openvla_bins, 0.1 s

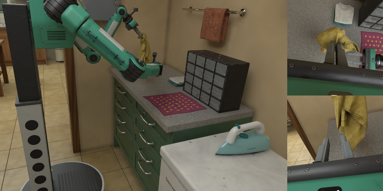R 1 -214 1573, -39 -24 89, 92 -10 38, 26. L -26 -436 1577, 59 61 53, 38 37 -85, 4. Base. Camera 1485, 5 -92 -38

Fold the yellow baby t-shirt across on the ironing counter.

127 126 134 132 127 130 55 128 128 128 128 128 128 3 128 128 128
